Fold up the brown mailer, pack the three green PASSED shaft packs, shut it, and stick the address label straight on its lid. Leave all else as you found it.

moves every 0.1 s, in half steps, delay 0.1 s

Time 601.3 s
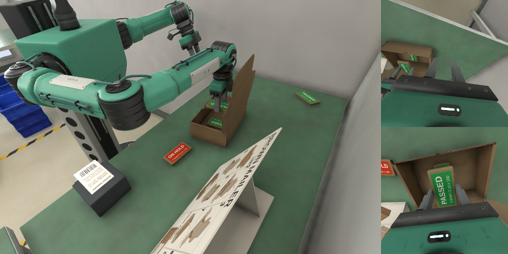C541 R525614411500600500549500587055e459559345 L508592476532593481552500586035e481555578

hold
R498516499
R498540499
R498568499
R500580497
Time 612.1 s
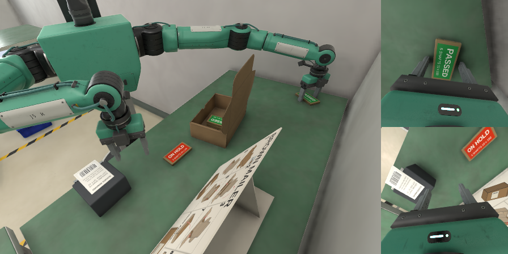C541 R453605344500600500598500522072e360555330 L640638452500600501596500528072e554569489

L496496502500500500495
hold
L497496500500500500495
hold
L497496500500500500495
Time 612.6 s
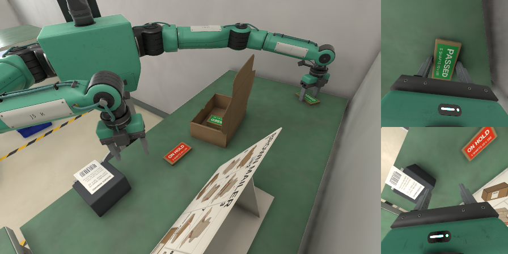C541 R453605344500600500598500522072e360555330 L640638452500600500596500528062e554569489

hold
L494496501500500500495
L496496502
L496496502500500500495
hold
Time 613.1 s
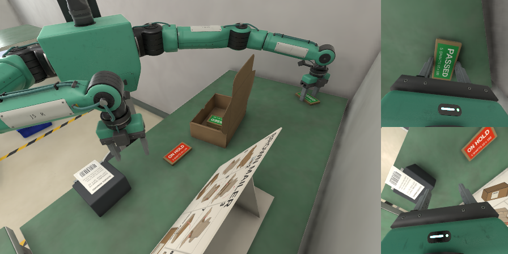C541 R453605344500600500598500522072e360555330 L640638452500600500596500528055e554569489

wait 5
L496494502
L493478502
L483458505500498500500
L457446514498494499500
L430446526498490499500
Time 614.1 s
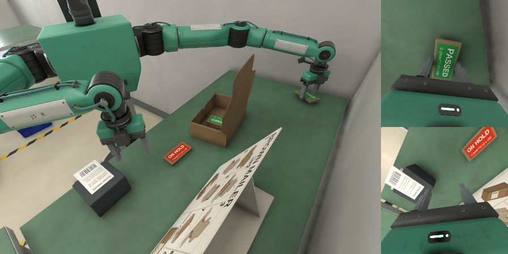C541 R453605344500600500597500522072e360555330 L637633452500600500596500529055e554567492

L408448534500486500500
L401452533500486500500
L397456532499486502500e463496596
Re506504499 L397458532499484502500e461506587
L396458529500484503500
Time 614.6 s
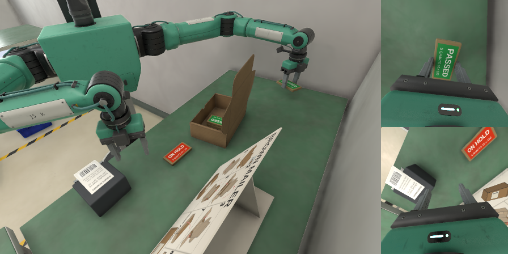C541 R453605344500600500598500522072e360555330 L613622460501600500591499540055e546563522

L395460525499484502500
L391464523500484500500
L391464517500484500500
L389468510500482503500e466508542
L389472503500482503500e470510537
